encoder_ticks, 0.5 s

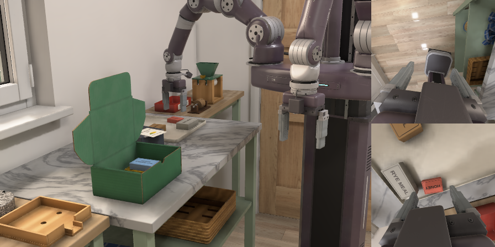R joints 90 52 20 78 1 30 -97, 60 -639 68, 0 1 -100, 11 -99 -1, 82. L joints -8 22 28 109 0 20 8, 388 140 154, 0 0 -100, 0 -100 0, 94. Torso joints 776. Base. Camera 1400 679 503, -70 -66 -26, -68 73 -2
3075,2641,2281,2933,2054,2393,943,82,1955,2304,2368,3290,2049,2279,2139,94,776,0,0,2048

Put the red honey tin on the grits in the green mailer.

3075,2677,2287,2911,2054,2372,944,75,1955,2304,2368,3290,2049,2280,2140,94,776,0,0,2048
